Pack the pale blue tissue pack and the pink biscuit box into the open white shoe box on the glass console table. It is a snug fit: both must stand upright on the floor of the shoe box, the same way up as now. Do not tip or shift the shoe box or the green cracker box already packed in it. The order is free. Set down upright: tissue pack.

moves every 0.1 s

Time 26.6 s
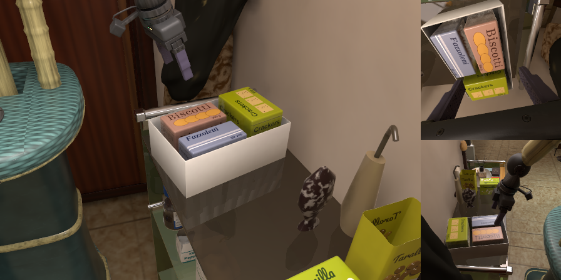C537 R482595443526595517445500584085e415486408

done
